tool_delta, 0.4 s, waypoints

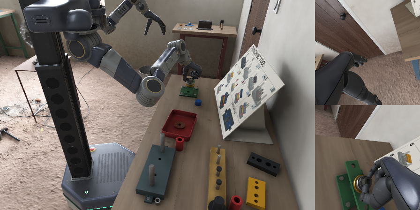R 181 532 1031, 0 100 0, 87 0 49, 8, tips 18 30 107, 18 62 108, 6 45 62, -10 43 56, -22 41 51. L -16 373 1382, 0 100 0, -99 0 -16, 96, tips 15 12 123, 21 -106 124, 4 -106 125, -13 -107 122, -28 -104 102. Base. Camera 1425, 0 55 83, 100 0 0

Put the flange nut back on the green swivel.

R501498502500500591492t500516491i504482489m500500500r500500500l501500500 L500500500500500500500 B500500500
